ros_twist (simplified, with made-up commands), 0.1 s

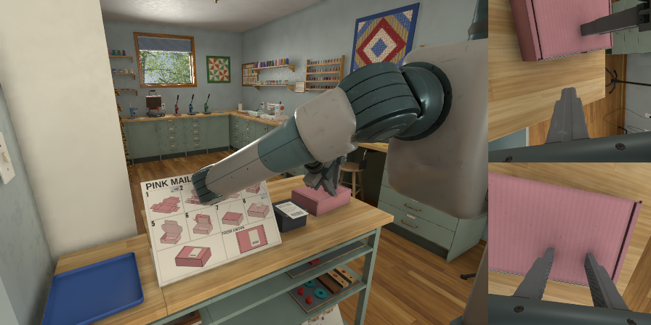R 588 -152 83, -1 0 -100, 25 -97 0, 50. L 457 -42 134, 16 -63 -76, 18 -74 65, 0. Base. Camera -245 599 544, 89 -34 -30, -37 -93 -1

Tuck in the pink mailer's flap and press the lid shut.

right_twist: {linear: {x: -0.003, y: -0.002, z: 0.028}, angular: {x: 0.00, y: 0.00, z: 0.00}}
right_gripper: {position: 0.050}
left_twist: {linear: {x: 0.000, y: 0.000, z: 0.000}, angular: {x: 0.00, y: 0.00, z: 0.00}}
left_gripper: {position: 0.000}
cmd_vel: {linear: {x: 0.000, y: 0.000}, angular: {z: 0.00}}
